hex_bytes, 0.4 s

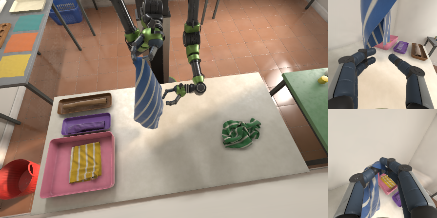R -109 437 424, -52 13 -85, -84 -26 47, 0, tips 0 -5 145, 12 2 148, -12 2 147. L 0 867 491, -81 7 -58, -58 0 82, 28, tips 0 23 146, 12 -22 146, -12 -22 146. Base. Camera 1057, -1 90 44, 100 1 0

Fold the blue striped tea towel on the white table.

805802804800800800FFF8008008008008008008008008008077FF97978A854811CDE80081080180081E7FD80081A7F6800800800
